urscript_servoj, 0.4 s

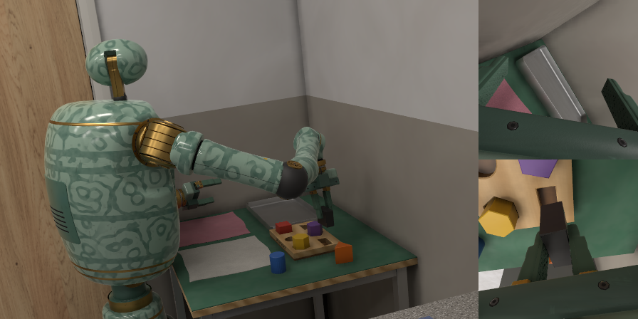R joints 66 39 -61 91 112 -141 20, 511 -287 106, -5 -23 -97, 97 -23 1, 23. L joints -19 5 -2 123 29 -11 27, 450 221 104, 99 -14 -5, -7 -70 71, 110. Torso joints 322. Base. Camera -538 -1502 656, 53 82 -22, 82 -56 -12
servoj([1.1586, 0.6796, -1.0594, 1.5836, 1.9624, -2.4588, 0.3495]) # right
rq_move(202) # right
servoj([-0.3277, 0.0957, -0.0293, 2.1488, 0.4996, -0.1984, 0.4672]) # left
rq_move(0) # left
set_torso([0.322])
set_base([0.000, 0.000, 0.0000])

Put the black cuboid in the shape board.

servoj([1.1071, 0.6762, -1.0751, 1.5715, 1.8942, -2.3970, 0.4110]) # right
rq_move(255) # right
